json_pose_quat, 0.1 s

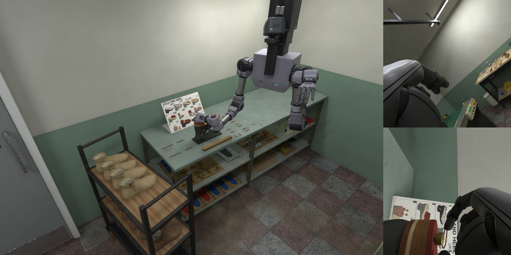R 340 -463 219, -58 -61 -54, 56 -78 27, 17, tips 15 24 108, 23 68 110, 5 43 74, -11 40 66, -27 37 59. L 514 339 673, 63 20 -75, -77 -1 -64, 96, tips 15 12 123, 26 -105 124, 5 -106 125, -16 -106 122, -40 -102 103. Base. Camera 1676 587 1232, -65 -54 -54, -63 78 -3
{"right": {"position": [0.340, -0.463, 0.219], "rotation": [0.257, 0.854, 0.206, -0.402], "gripper": 0.017, "thumb": [0.015, 0.024, 0.108], "index": [0.023, 0.068, 0.110], "middle": [0.005, 0.043, 0.074], "ring": [-0.011, 0.040, 0.066], "little": [-0.027, 0.037, 0.059]}, "left": {"position": [0.514, 0.339, 0.673], "rotation": [0.307, -0.690, 0.633, -0.173], "gripper": 0.096, "thumb": [0.015, 0.012, 0.123], "index": [0.026, -0.105, 0.124], "middle": [0.005, -0.106, 0.125], "ring": [-0.016, -0.106, 0.122], "little": [-0.040, -0.102, 0.103]}, "base": [0.000, 0.000, 0.000]}

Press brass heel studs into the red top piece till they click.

{"right": {"position": [0.340, -0.461, 0.232], "rotation": [0.258, 0.854, 0.206, -0.402], "gripper": 0.018, "thumb": [0.015, 0.023, 0.108], "index": [0.023, 0.067, 0.110], "middle": [0.005, 0.044, 0.074]}, "left": {"position": [0.513, 0.339, 0.673]}}
